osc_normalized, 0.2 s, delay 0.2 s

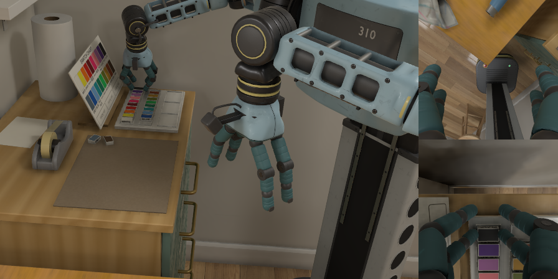R 184 -687 833, -19 -24 -95, -78 62 0, 25, tips 19 -21 131, 19 21 131, -19 21 131, -19 -21 131. L 431 93 1027, 0 0 -100, 0 -100 0, 112, tips 19 66 131, 19 -66 131, -19 -66 131, -19 66 131. Base. Camera 872 551 1446, -54 -68 -49, -80 59 6

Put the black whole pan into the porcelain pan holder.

[0.000, 0.000, 0.000, 0.000, 0.000, 0.000, 0.27, 0.000, 0.000, 0.000, 0.000, 0.000, 0.000, 0.000, 0.022, -0.001, 0.000, -0.021, 0.000, 0.000, 0.000, 0.000, 0.000, 0.000, 0.000, -1.00, 0.000, 0.000, 0.000, 0.000, 0.000, 0.000, 0.000, 0.000, 0.000, 0.000, 0.000, 0.000, 0.000, 0.000, 0.000]
